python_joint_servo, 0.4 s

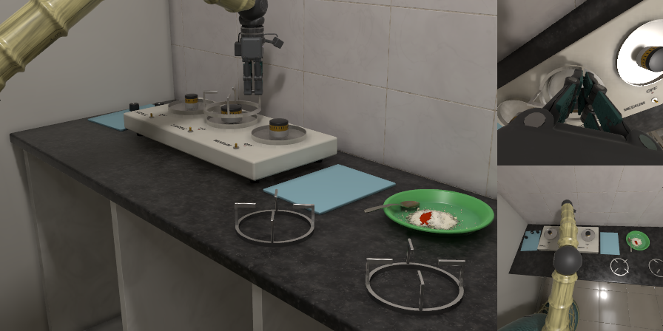R joints 131 18 15 65 -24 -70 59, 930 -343 166, -1 0 -100, -80 -59 1, 5. Torso joints 535. Base. Camera -443 -1576 597, 69 64 -34, 67 -74 -2
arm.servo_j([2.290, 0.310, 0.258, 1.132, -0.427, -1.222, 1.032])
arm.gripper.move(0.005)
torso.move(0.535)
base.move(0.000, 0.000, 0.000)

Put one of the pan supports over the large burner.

arm.servo_j([2.290, 0.318, 0.259, 1.140, -0.424, -1.212, 1.028])
arm.gripper.move(0.000)
